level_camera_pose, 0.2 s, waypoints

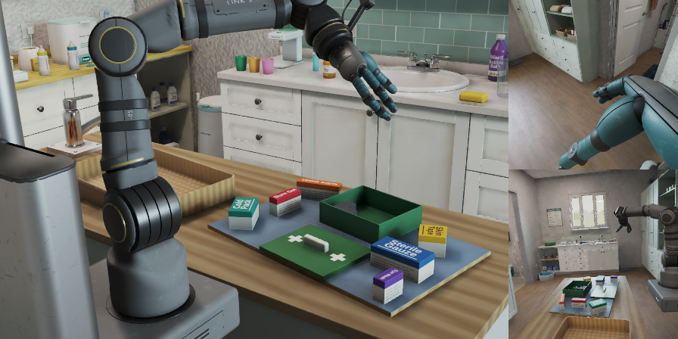R 200 245 973, 71 69 -10, -23 9 -97, 81, tips 13 -10 103, 18 89 104, 3 90 105. Base. Camera 657, -1 34 94, 100 3 0
R550561493571569490477509403081t500500500i500500500m500500500 B500500500

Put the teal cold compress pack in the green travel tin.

R553572513564577507504506400081
